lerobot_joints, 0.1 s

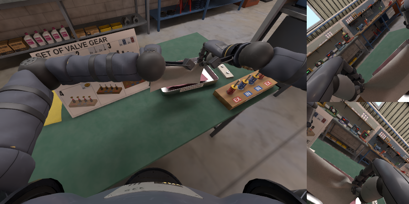R joints 86 66 -86 121 43 -46 55, 577 -203 200, 38 13 -91, 86 29 41, 0, tips 15 34 124, 20 49 125, 4 49 125, -12 47 122, -28 49 110. L joints 82 19 -82 117 23 -101 86, 543 -7 206, 41 0 -91, -91 -1 -41, 0, tips 16 -34 124, 22 -48 125, 5 -46 125, -12 -47 121, -28 -49 109. Torso joints 689. Base. Head 0 55. Camera 122 0 539, 57 0 -82, 0 -100 0
{"right_j1.pos": 85.7, "right_j2.pos": 65.7, "right_j3.pos": -85.7, "right_j4.pos": 121.0, "right_j5.pos": 42.7, "right_j6.pos": -46.1, "right_j7.pos": 55.5, "right_grip.pos": 0, "right_thumb_x.pos": 14.9, "right_thumb_y.pos": 34.4, "right_thumb_z.pos": 123.5, "right_index_x.pos": 20.0, "right_index_y.pos": 48.6, "right_index_z.pos": 125.0, "right_middle_x.pos": 4.3, "right_middle_y.pos": 49.4, "right_middle_z.pos": 125.1, "right_ring_x.pos": -12.3, "right_ring_y.pos": 47.0, "right_ring_z.pos": 121.9, "right_little_x.pos": -27.6, "right_little_y.pos": 49.1, "right_little_z.pos": 109.6, "left_j1.pos": 81.7, "left_j2.pos": 19.0, "left_j3.pos": -81.6, "left_j4.pos": 116.9, "left_j5.pos": 23.3, "left_j6.pos": -100.6, "left_j7.pos": 86.1, "left_grip.pos": 0, "left_thumb_x.pos": 15.6, "left_thumb_y.pos": -34.4, "left_thumb_z.pos": 123.6, "left_index_x.pos": 21.9, "left_index_y.pos": -47.7, "left_index_z.pos": 124.8, "left_middle_x.pos": 4.8, "left_middle_y.pos": -45.7, "left_middle_z.pos": 125.2, "left_ring_x.pos": -12.5, "left_ring_y.pos": -46.9, "left_ring_z.pos": 121.2, "left_little_x.pos": -28.0, "left_little_y.pos": -48.6, "left_little_z.pos": 109.4, "t1.pos": 688.9, "forward.pos": 0.0, "left.pos": 0.0, "turn_left.pos": 0.0, "pan.pos": 0.1, "tilt.pos": 55.0}

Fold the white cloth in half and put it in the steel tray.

{"right_j1.pos": 86.2, "right_j2.pos": 66.7, "right_j3.pos": -86.2, "right_j4.pos": 116.6, "right_j5.pos": 47.3, "right_j6.pos": -40.8, "right_j7.pos": 48.9, "right_grip.pos": 0, "right_thumb_x.pos": 16.5, "right_thumb_y.pos": 48.9, "right_thumb_z.pos": 118.8, "right_index_x.pos": 20.3, "right_index_y.pos": 38.4, "right_index_z.pos": 120.6, "right_middle_x.pos": 4.5, "right_middle_y.pos": 45.5, "right_middle_z.pos": 123.1, "right_ring_x.pos": -12.3, "right_ring_y.pos": 47.4, "right_ring_z.pos": 121.8, "right_little_x.pos": -27.5, "right_little_y.pos": 49.1, "right_little_z.pos": 109.6, "left_j1.pos": 82.0, "left_j2.pos": 14.8, "left_j3.pos": -81.8, "left_j4.pos": 112.0, "left_j5.pos": 22.3, "left_j6.pos": -101.3, "left_j7.pos": 86.3, "left_grip.pos": 0, "left_thumb_x.pos": 16.7, "left_thumb_y.pos": -49.1, "left_thumb_z.pos": 118.6, "left_index_x.pos": 19.9, "left_index_y.pos": -37.7, "left_index_z.pos": 120.4, "left_middle_x.pos": 4.5, "left_middle_y.pos": -42.7, "left_middle_z.pos": 122.6, "left_ring_x.pos": -12.5, "left_ring_y.pos": -46.8, "left_ring_z.pos": 121.1, "left_little_x.pos": -27.9, "left_little_y.pos": -48.6, "left_little_z.pos": 109.4, "t1.pos": 688.9, "forward.pos": 0.1, "left.pos": 0.0, "turn_left.pos": 0.0, "pan.pos": 0.2, "tilt.pos": 55.0}
